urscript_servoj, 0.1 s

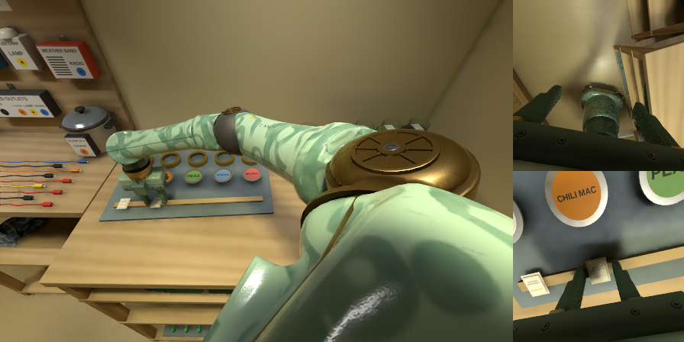R joints 73 30 -84 56 104 -90 109, 572 -281 30, -1 -1 -100, -83 -55 1, 42. L joints 62 -23 21 65 40 -164 66, 570 149 186, -3 0 -100, 0 -100 0, 110. Torso joints 401. Base. Head -59 45. Camera 87 -70 581, 36 -61 -70, -86 -51 0
servoj([1.2695, 0.5304, -1.4722, 0.9690, 1.8147, -1.5766, 1.9038]) # right
rq_move(158) # right
servoj([1.0828, -0.4076, 0.3588, 1.1336, 0.7007, -2.8586, 1.1505]) # left
rq_move(0) # left
set_torso([0.401])
set_base([0.000, 0.000, 0.0000])
set_head([-1.0350, 0.7794])

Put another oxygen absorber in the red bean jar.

servoj([1.2703, 0.5288, -1.4718, 0.9663, 1.8156, -1.5777, 1.9028]) # right
rq_move(191) # right
set_base([0.000, 0.000, -0.0002])
